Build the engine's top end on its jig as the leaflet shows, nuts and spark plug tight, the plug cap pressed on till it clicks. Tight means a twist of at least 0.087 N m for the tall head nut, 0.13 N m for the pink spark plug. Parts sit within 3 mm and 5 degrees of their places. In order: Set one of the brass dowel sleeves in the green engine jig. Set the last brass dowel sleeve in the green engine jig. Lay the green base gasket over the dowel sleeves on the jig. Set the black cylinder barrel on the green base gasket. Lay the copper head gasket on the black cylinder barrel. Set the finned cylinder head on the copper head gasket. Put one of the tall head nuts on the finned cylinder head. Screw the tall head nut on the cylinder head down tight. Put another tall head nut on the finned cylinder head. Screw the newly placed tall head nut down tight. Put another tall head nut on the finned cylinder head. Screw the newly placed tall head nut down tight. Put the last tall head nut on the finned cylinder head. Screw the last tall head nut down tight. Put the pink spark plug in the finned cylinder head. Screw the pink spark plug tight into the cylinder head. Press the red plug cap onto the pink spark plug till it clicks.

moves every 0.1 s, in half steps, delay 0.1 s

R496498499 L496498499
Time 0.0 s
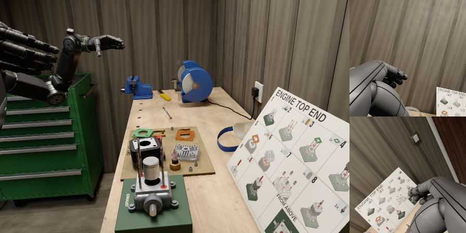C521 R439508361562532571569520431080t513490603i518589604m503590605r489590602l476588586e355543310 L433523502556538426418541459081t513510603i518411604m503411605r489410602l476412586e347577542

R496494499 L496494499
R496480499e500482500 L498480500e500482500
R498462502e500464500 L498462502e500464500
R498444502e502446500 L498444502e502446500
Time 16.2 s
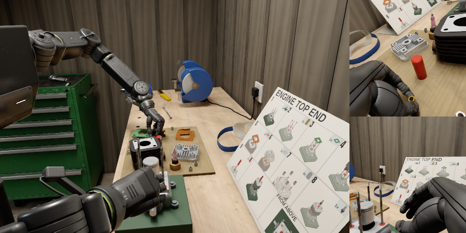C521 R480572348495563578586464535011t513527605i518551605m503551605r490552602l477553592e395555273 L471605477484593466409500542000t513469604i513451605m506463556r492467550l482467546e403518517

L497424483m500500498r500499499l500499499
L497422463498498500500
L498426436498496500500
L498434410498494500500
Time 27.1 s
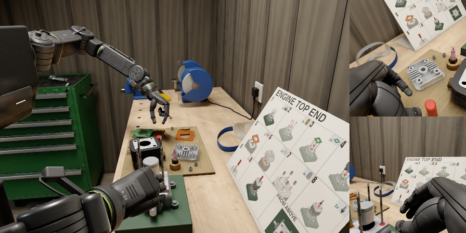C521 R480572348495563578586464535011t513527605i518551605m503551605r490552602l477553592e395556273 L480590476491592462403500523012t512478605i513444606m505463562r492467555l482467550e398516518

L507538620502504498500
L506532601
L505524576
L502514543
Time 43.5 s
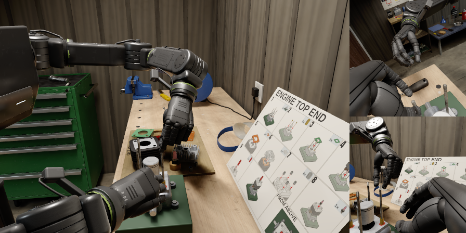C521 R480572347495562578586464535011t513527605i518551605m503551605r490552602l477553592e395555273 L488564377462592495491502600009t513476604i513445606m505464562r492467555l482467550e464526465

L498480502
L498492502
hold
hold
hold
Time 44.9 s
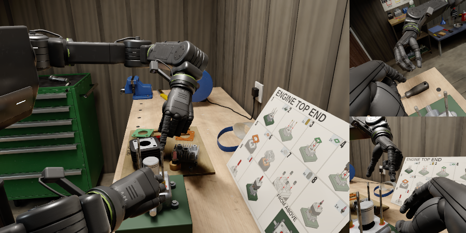C521 R480572347495563578586464535011t513527605i518551605m503551605r490552602l477553592e395555273 L488562377462592495491502600060t513511603i513413605m505464562r492467555l482467550e464525465

hold
hold
L486488528500502498500t500495501i500505499
L475482554501502494500t500491500i500510492
L462492588502504492500t500489496i500512490e467490581
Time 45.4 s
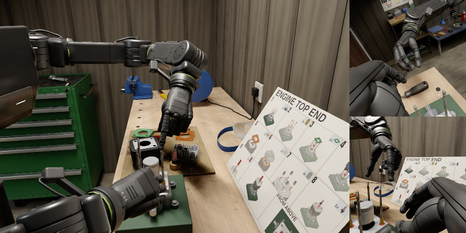C521 R480572347495562578586464535011t513527605i518551605m503551605r490552602l477553592e395555273 L487560380463593495492502600050t513505604i513422604m505464562r492467555l482467550e463524468

L454512609500506490500t500488489i500510488e454496597
L449530620500508490500t500489488i500510493
L449538622500510490500t501489491i501510497
L449542622502510490500t501489496i501507499
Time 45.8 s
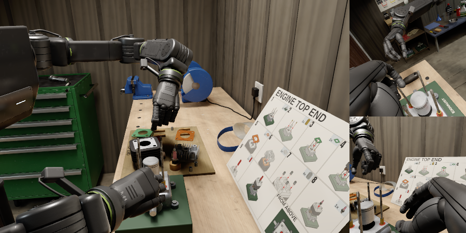C521 R480572348495563578586464535011t513527605i518551605m503551605r490552602l477553592e395556273 L480564399469595496495502600028t513490592i513436592m505464562r492467555l482467550e454524486

L447542622502510490500t500496499i500501499
L447542622502508488500t500498499i501506499m500500499r500499499l500500499
L447540622502508488500t500498499i500501500m500499500r500499500l501500500
L449542624502508490500i500501500
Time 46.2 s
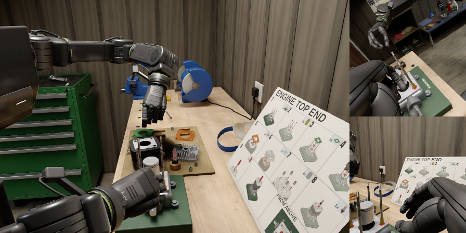C521 R480572348495563578586464535011t513527605i518551605m503551605r490552602l477553592e395556273 L472571419476597498500502600019t514484591i514441591m505463562r492466555l482467549e439526501

L452542625502510490500t500501500i500500499m500500501
L458542626502510490500t500498500i501504499m500500499r500500499l500500499
L465542625502510488500t500499500i500501500m500501500r500501500l500500501
L471542627500508488500t500496499i500502500m500500499r500500499l500500499
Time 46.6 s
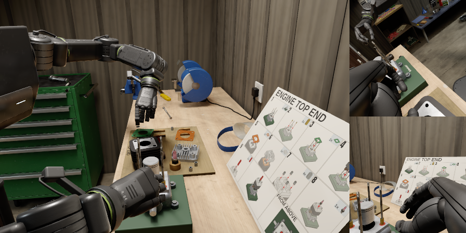C521 R480572348495563578586464535011t513527605i518551605m503551605r490552602l477553592e395556273 L465578439482598500505501600017t514482590i514443591m505463562r492466555l482467550e422524511

L476544628500508488500t500499500i499497501m500500501r500500501l500500501
L484544631500508490500
L488544630500510490500
L490542631500510488500
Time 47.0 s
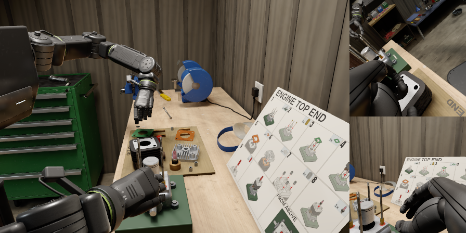C521 R480572348495563578586464535011t513527605i518551605m503551605r490552602l477553592e395556273 L462585461488599499510502600017t514481590i514440592m505463563r492466556l482467550e410520516

L492542629500508488500
L490542631502508488500
L491542629502508488500
L490542631501508486500
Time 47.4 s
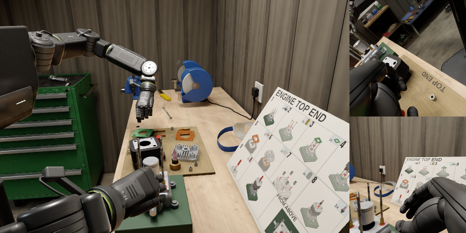C521 R480572348495563578586464535011t513527605i518551605m503551605r490552602l477553592e395556273 L461592482495600499514501599017t514481590i514440592m505463563r492466556l482467550e404518517

L491542625500508488500
L493534607500508490500
L494526580502506492500
L496514548
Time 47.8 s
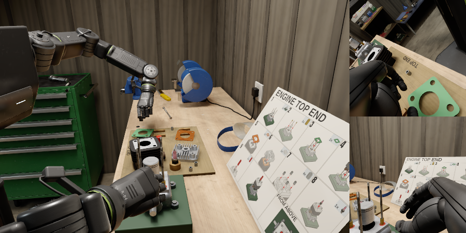C521 R480572348495563578586464535011t513527605i518551605m503551605r490552602l477553592e395556273 L460599501501600499519501598017t514481590i514440592m505463563r492466556l482467550e404518517

hold
hold
hold
hold
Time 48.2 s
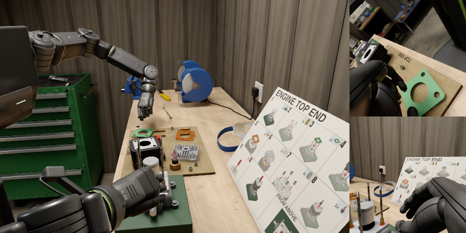C521 R480572348495563578586464535011t513527605i518551605m503551605r490552602l477553592e395556273 L460600504503600499519500598017t514481590i514440592m505463563r492466556l482467550e404518517

hold
hold
L499500496
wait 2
L496498497
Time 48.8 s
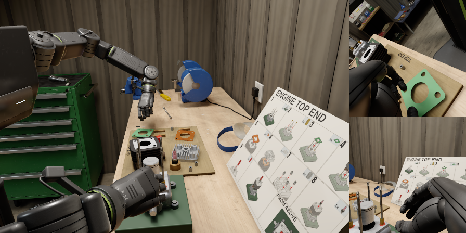C521 R480572348495563578586464535011t513527605i518551605m503551605r490552602l477553592e395556273 L460600503503600500519500598017t514481590i514440592m505463563r492466556l482467550e404518517

hold
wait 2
L498522498
L500544498
L500558498
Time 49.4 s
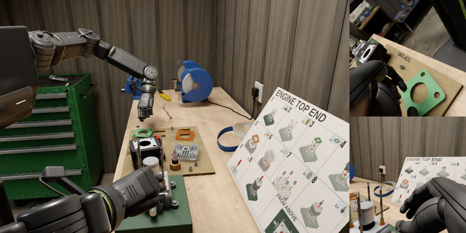C521 R480572348495563578586464535011t513527605i518551605m503551605r490552602l477553592e395556273 L460603503502600499519500598017t514481590i514440592m505463563r492466556l482467550e406519517

L500554500
L498542500
L498528498502500498500
L498514500
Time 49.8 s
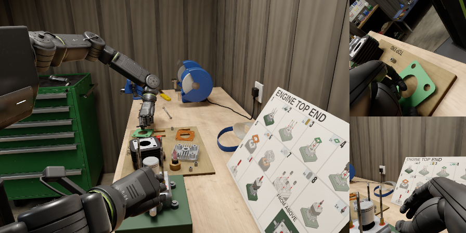C521 R480572348495563578586464535011t513527605i518551605m503551605r490552602l477553592e395556273 L461611503502600499519500598017t514481590i514440592m505463563r492466556l482467550e409523516

hold
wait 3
L498500498
L498502498
L498504498
